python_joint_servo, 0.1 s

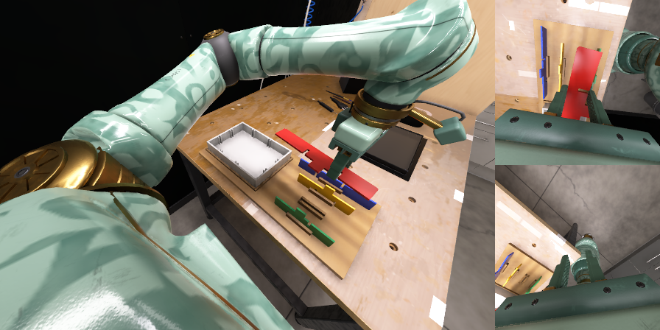R joints 125 70 -95 115 -115 127 -144, 405 -327 239, -2 6 -100, -55 -83 -4, 30. L joints 108 27 -82 107 144 -124 30, 434 83 208, 1 1 -100, -100 9 -1, 37. Torso joints 294. Base. Head 46 48. Camera 139 56 468, 47 48 -74, 72 -70 0
right.servo_j([2.189, 1.217, -1.662, 2.015, -2.011, 2.219, -2.510])
right.gripper.move(0.030)
left.servo_j([1.887, 0.473, -1.424, 1.872, 2.518, -2.166, 0.517])
left.gripper.move(0.037)
torso.move(0.294)
base.move(0.000, 0.000, 0.000)
head.move(0.797, 0.838)

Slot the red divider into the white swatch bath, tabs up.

right.servo_j([2.078, 1.196, -1.607, 2.024, -1.885, 2.065, -2.291])
left.gripper.move(0.027)
